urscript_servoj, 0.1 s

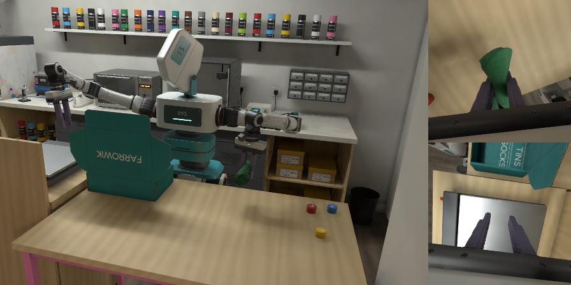R joints 136 68 -111 72 -72 115 -84, 416 -488 282, 0 14 -99, 100 2 0, 40. L joints 101 81 -86 113 -79 102 22, 371 388 141, 0 -6 -100, -20 -98 6, 24. Torso joints 328. Base. Camera 1747 619 747, -91 -25 -32, -28 96 4
servoj([2.3752, 1.1842, -1.9387, 1.2617, -1.2506, 2.0153, -1.4667]) # right
rq_move(175) # right
servoj([1.7714, 1.4116, -1.5033, 1.9679, -1.3853, 1.7761, 0.3845]) # left
rq_move(207) # left
set_torso([0.328])
set_base([0.000, 0.000, 0.0000])

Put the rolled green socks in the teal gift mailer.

servoj([1.7673, 1.3426, -1.4770, 2.0146, -1.3320, 1.7658, 0.5265]) # left
rq_move(209) # left
